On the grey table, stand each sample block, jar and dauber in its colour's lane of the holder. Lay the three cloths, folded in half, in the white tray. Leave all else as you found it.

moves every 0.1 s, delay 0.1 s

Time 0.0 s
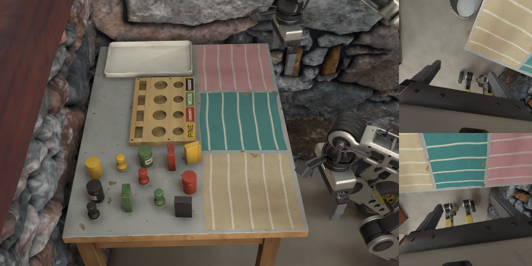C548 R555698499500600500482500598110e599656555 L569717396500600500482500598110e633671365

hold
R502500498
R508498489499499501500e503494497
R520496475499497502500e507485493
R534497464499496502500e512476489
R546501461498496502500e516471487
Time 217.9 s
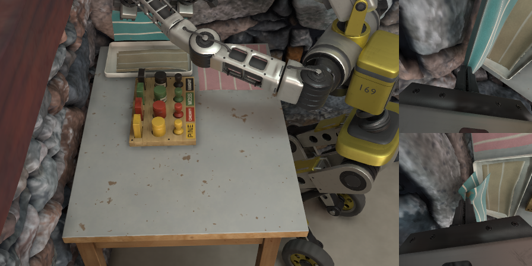C548 R479706573476578558502560420003e560667566 L434706572470576557502560420003e500683491

R499512506504499501500 L498512507504499501500
R499513507504500501500 L498513507504499500500
R499512507504500501500 L498512507504500500500
R499512506504499501500 L498512507504500501500
R499513506504500501500 L498513506504499501500
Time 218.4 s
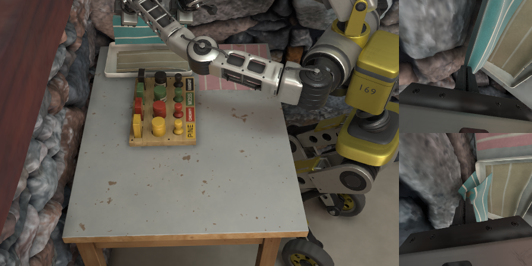C548 R478713576474573563502566425003e560669569 L433713575469572562502566425003e500689490

R498513506504500501500 L498513506504499501500
R498513506504499500500 L498513506504500501500
R499513505503499500500 L499513505503500501500
R500513503502500501500 L499513504502500501500
R500513499500500501500 L499513500
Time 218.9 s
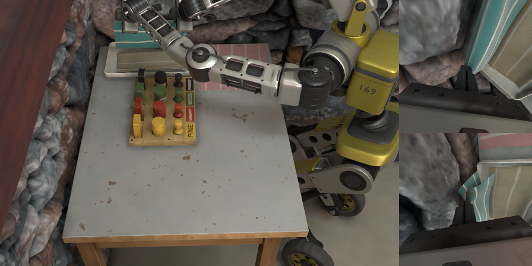C548 R477720580472568568502571429003e559673570 L433720578467567566501570429003e499694490

R500513495497500500500 L500513495498500500500
R500511491496500500500 L499512490495500499500
R500509488495500500500 L500510488494500499500
R501509486494500499500 L500508487494500499500
R501509486493500499500 L500509486494501499500
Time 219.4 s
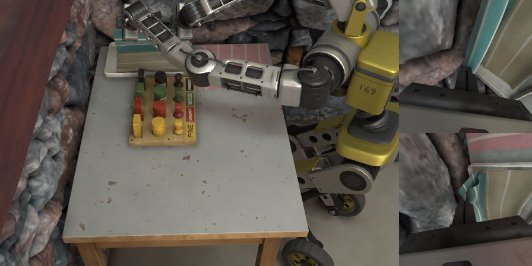C548 R477726575472572563502566425003e558675569 L433726574468572562502566425003e498696487

R501509486493500500500 L500509487494501499500
R500509487494501500500 L500510487494500499500
R500510487494501499500 L500510487493500499500
R500510487493500499500 L500510486493501499500
R501510487493500499500 L500510487493501500500
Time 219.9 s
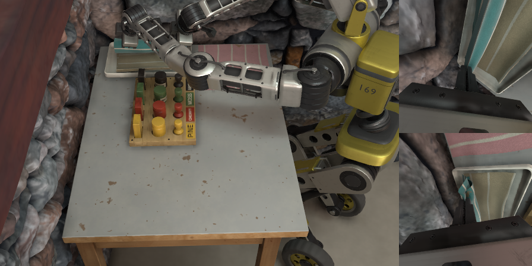C548 R478732568473580554502556417003e557678568 L433732567470579553502556417003e498696485

R501510488494501499500 L500511488494500500500
R500512488494500500500 L501511489494500499500
R500512488493500500500 L500512488493501499500
R501511489493500500500 L500512488493501499500
R501511489494500500500 L500512489494500499500
